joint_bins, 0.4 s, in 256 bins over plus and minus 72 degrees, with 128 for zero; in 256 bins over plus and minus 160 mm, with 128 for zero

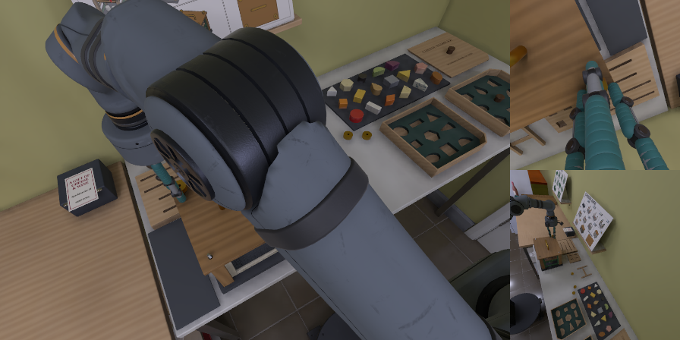R joints -81 61 50 57 -25 87 158, 530 315 212, -1 0 -100, -28 96 0, 34. Torso joints 856. Base. Camera 192 273 670, 53 -19 -82, -46 -89 -9

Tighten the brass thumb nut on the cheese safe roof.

137 117 122 140 130 120 48 68 128 128 128 128
